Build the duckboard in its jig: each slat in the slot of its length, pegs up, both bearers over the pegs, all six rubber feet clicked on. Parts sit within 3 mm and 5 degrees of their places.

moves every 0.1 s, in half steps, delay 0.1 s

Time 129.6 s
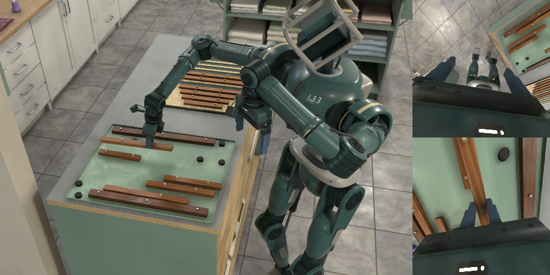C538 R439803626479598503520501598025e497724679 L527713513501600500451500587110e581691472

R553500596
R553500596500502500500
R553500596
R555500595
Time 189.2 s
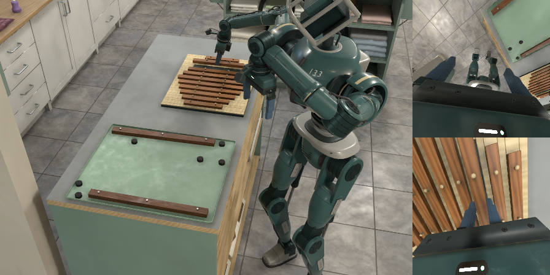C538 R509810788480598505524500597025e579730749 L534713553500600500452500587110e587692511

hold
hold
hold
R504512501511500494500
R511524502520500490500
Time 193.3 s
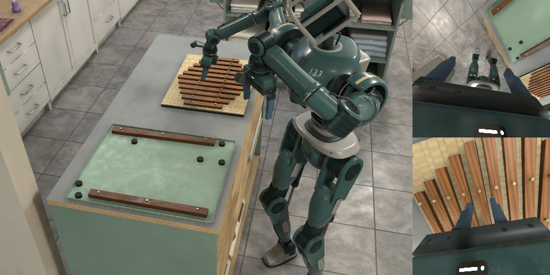C538 R488805744480598506523499597039e568722750 L534714553501600500451500587110e587692511

R456500403498498500500e438502498
R456500405e436502495
R456500405e429508490
R454500405
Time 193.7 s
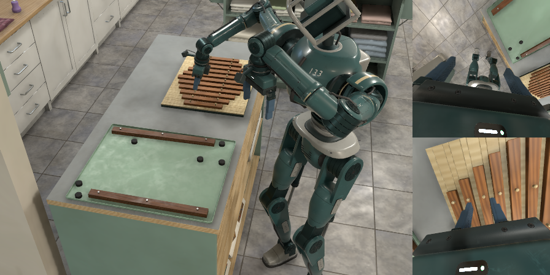C538 R479805722480598505522499598039e553723748 L534713553500600500452500587110e587691511

R456502405
R454500403
R456500405
R456500405
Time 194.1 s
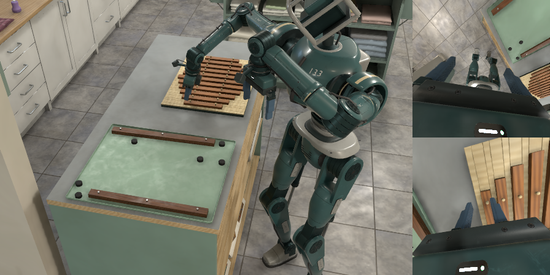C538 R469805701480598505522500598039e534724742 L534713553501600500451500587110e587691511

R454500403498498500500
R454500405
R456502405
R456502405e423498434
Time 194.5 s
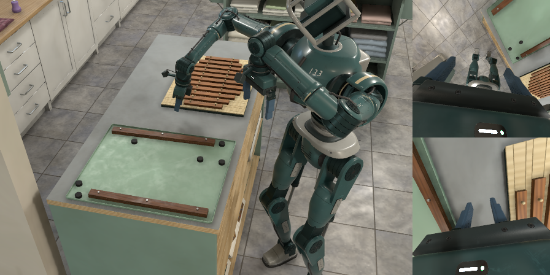C538 R459805680480598504521500598039e516724730 L534713553500600500452500587110e587691511

R454500403e428498427
R454500403e436496425
R459504408500498500500
R461508416
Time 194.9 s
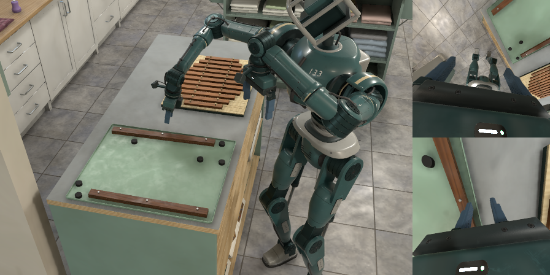C538 R449805659480598504521500598039e502724713 L534713553501600500452500587110e587692511

R474518442
R485522466
R493516487
R497504496
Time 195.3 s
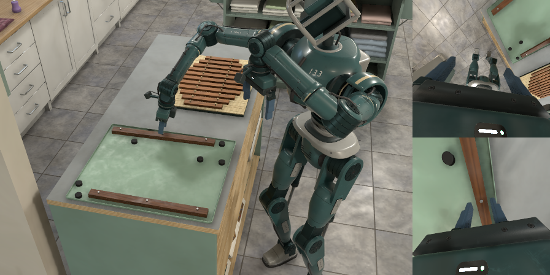C538 R446809650480598504520500598039e497726704 L534713553501600500452500587110e587692511

hold
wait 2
R500508502500500502500
R500518502
R500528502
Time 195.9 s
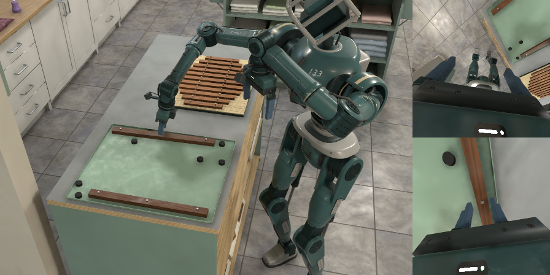C538 R446811651479598504520500598039e497727704 L534713553501600500452500587110e587692511

R500532500
R500526500
R500518500
R500510500
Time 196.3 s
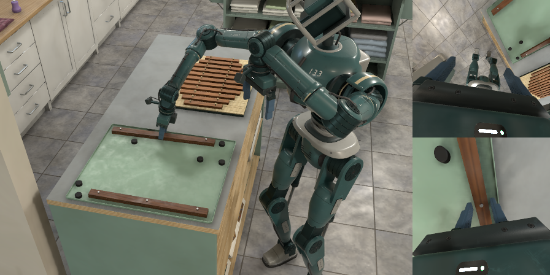C538 R445816651479598504520500598039e496729702 L534713553501600500452500587110e587692511

R498506500
R498504500
hold
hold
